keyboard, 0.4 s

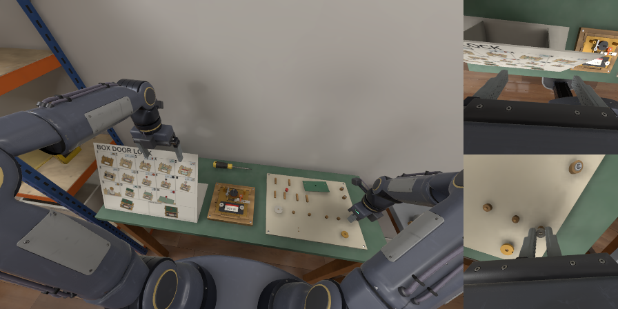R 495 696 279, 0 100 0, 93 0 36, 15. L -234 438 391, 0 100 0, 99 0 -14, 110. Base. Camera 1590, 0 74 67, 100 0 0

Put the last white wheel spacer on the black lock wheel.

R> a33 r49 w7 q4 x7
